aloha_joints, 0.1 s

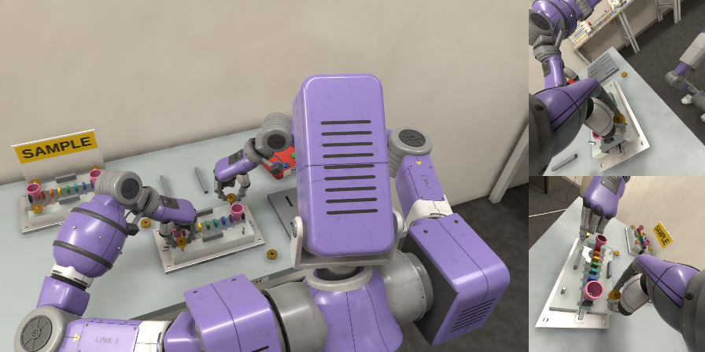R joints 123 29 -86 95 92 -57 -5, 544 36 82, 0 0 -100, 34 94 0, 10, tips 16 28 124, 15 63 125, 7 44 63, -10 42 56. L joints 89 59 -42 111 105 -85 -44, 451 185 82, 0 0 -100, 0 100 0, 10, tips 15 -29 125, 15 -63 125, 6 -44 63, -10 -42 56. Torso joints 280. Camera -231 289 953, 65 -29 -70, -37 -93 4
[1.559, 1.034, -0.730, 1.941, 1.834, -1.475, -0.771, 0.11, 0.015, -0.029, 0.125, 0.015, -0.063, 0.125, 0.006, -0.044, 0.063, -0.010, -0.042, 0.056, 2.154, 0.503, -1.493, 1.653, 1.599, -0.989, -0.087, 0.11, 0.016, 0.028, 0.124, 0.015, 0.063, 0.125, 0.007, 0.044, 0.063, -0.010, 0.042, 0.056, 0.280]

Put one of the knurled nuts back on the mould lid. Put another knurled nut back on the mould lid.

[1.558, 1.033, -0.739, 1.936, 1.830, -1.468, -0.777, 0.00, 0.016, -0.046, 0.120, 0.017, -0.048, 0.120, 0.006, -0.045, 0.063, -0.010, -0.042, 0.056, 2.150, 0.500, -1.494, 1.648, 1.597, -0.986, -0.090, 0.00, 0.017, 0.043, 0.120, 0.017, 0.049, 0.121, 0.007, 0.044, 0.063, -0.010, 0.042, 0.056, 0.280]
